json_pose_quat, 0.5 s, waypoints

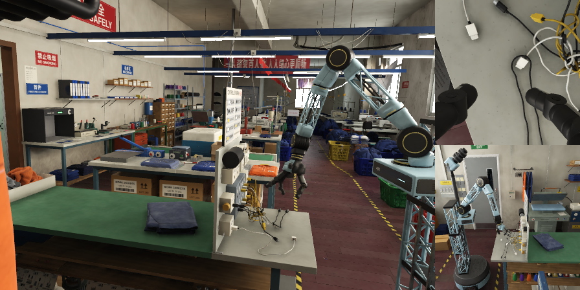R 553 -210 205, 18 20 -96, 86 -50 6, 56, tips 0 -48 176, 30 119 162, 0 32 178, -30 125 157. Base. Camera 876 1412 702, 4 -99 -15, -100 -5 3
{"arm": {"position": [0.553, -0.210, 0.205], "rotation": [0.041, -0.857, -0.497, -0.130], "gripper": 0.056, "thumb": [0.000, -0.048, 0.176], "index": [0.030, 0.119, 0.162], "middle": [0.000, 0.032, 0.178], "ring": [-0.030, 0.125, 0.157]}, "base": [0.000, 0.000, 0.000]}

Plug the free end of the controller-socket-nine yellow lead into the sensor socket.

{"arm": {"position": [0.570, -0.207, 0.162], "rotation": [0.010, -0.928, -0.344, -0.144], "gripper": 0.029, "thumb": [0.000, -0.029, 0.176], "index": [0.030, 0.124, 0.157], "middle": [0.000, 0.021, 0.177], "ring": [-0.030, 0.124, 0.157]}}
